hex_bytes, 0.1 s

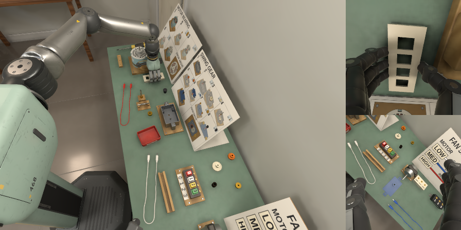R 0 502 -5, 52 73 44, 84 -36 -41, 126, tips 0 -75 145, 23 74 147, 0 74 147, -23 74 147. L -72 871 840, 0 100 -1, -27 1 96, 45, tips 0 32 145, 23 -30 146, 0 -30 146, -23 -30 146. Base. Camera 1689, 5 84 54, 100 -5 0

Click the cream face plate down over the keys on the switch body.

80080080080080080000080080080080080080080080080080080080080B7EE7F9800800800C3280080080080080C7FF8008187FF8008187FF800800800
